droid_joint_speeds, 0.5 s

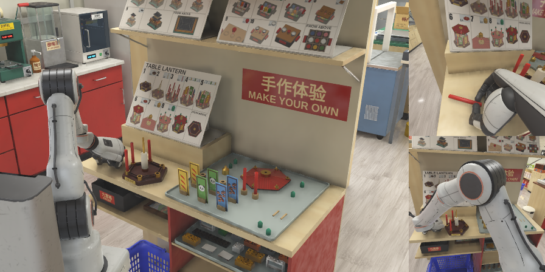R joints -26 26 110 -85 39 143, 710 194 -2, 40 28 -87, 57 -82 0, 0, tips 25 51 154, 26 78 157, 9 62 97, -14 57 86, -30 57 78. Torso joints 453. Base. Camera -814 -572 831, 90 21 -39, 22 -97 0

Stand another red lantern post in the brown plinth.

[0.00, -0.06, -0.01, 0.09, 0.02, -0.12, 1.00, 0.000, 0.000, 0.000, 0.001, 0.002, 0.000, 0.000, 0.001, -0.001, -0.002, 0.002, -0.001, 0.000, 0.001, -0.001, 0.000, 0.000, 0.000, 0.000]
